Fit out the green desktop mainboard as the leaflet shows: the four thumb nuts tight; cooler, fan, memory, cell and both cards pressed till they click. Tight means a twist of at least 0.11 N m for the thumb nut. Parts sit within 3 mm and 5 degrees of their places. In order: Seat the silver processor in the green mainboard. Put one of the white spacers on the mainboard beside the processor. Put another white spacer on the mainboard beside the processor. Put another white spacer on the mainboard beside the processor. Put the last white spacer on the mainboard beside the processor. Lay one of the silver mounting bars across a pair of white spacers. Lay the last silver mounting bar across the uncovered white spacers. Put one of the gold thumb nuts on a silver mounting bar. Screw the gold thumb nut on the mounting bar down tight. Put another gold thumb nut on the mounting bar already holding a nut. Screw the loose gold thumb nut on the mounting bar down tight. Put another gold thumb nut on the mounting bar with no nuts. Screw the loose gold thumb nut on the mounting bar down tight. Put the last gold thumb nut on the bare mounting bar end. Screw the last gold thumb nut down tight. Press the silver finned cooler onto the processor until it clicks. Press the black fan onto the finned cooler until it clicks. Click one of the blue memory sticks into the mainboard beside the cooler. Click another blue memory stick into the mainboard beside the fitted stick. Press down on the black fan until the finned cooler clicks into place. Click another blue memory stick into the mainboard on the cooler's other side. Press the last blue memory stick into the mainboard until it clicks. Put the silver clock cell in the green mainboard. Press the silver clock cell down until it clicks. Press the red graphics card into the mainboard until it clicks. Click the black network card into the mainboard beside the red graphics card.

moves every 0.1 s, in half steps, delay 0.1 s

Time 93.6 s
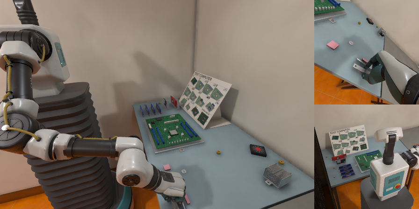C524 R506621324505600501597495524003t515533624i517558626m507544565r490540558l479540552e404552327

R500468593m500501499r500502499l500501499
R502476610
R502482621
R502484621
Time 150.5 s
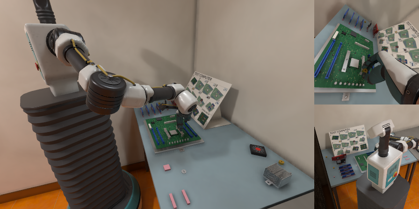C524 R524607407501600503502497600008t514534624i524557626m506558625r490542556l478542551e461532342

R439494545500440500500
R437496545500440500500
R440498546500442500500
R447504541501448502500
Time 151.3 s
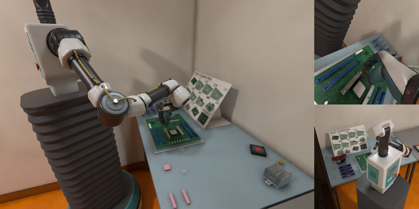C524 R505609421498600503442497581008t514534623i524557626m506558625r490542556l478542551e458552357

hold
hold
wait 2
R501498502
hold
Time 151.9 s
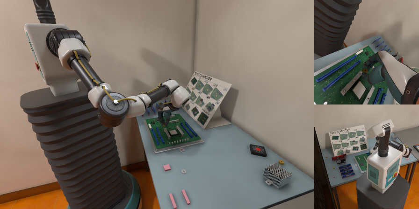C524 R505609421498600503441496581008t514534623i524557626m506558625r490542556l478542551e458553358

hold
R498498501
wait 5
R498500501
R498504501
R498506501
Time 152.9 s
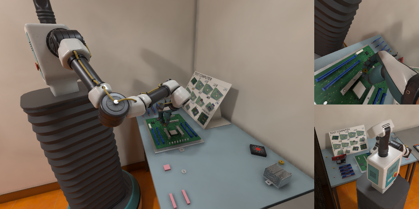C524 R505609421498600503441496581008t514534623i524557626m506558625r490542556l478542551e458553358

R498508501
R498508501
R498508501
R500508500
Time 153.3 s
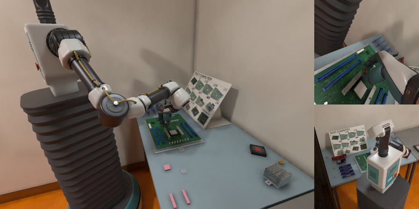C524 R505611421498600503441496581008t514534623i524557626m506558625r490542556l478542551e458554359

R500508500
R498506501
hold
R498500501
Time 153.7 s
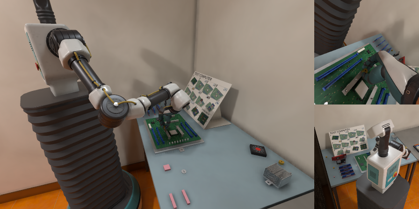C524 R506613421498600503441496581008t515534623i524557626m506558625r490542556l478542551e457555360

R498498501
hold
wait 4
R498498501500538500500
R498498501499578498500
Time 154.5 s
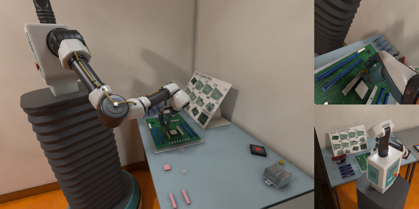C524 R505613421498600503441496581008t515534623i524556626m506558625r490542556l478542551e457555360

R497498499499596498500
R497498499500590500500
R500500500500582500500
R499500503500580500500
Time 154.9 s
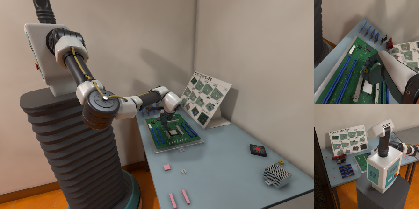C524 R505613421500600503491497600008t514535623i524557626m506558625r490542556l478542551e453545345

R499498503501578497500t503513497i498489496m500493497r500501500
R499498503501578497500
R498498501501578497500
R499498503500586500500
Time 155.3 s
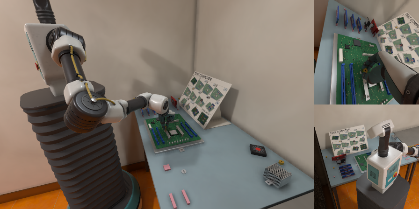C524 R505613421501600503541497591008t515534624i525556626m506558625r490543556l478542551e444546340

R499498503500590500500
R499500503499600498500
R501500502499608498500
R501500502499618498500
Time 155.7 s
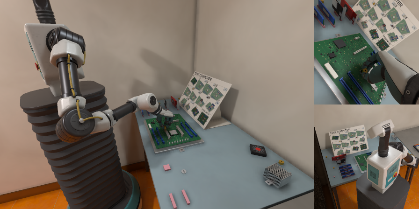C524 R505613421503600502585497552008t514534624i525556626m506558625r490543556l478542551e426563350

R501498502498622501500t504514495i496489496
R501500502498624501500
R501500502498624501500
R501500502498624501500
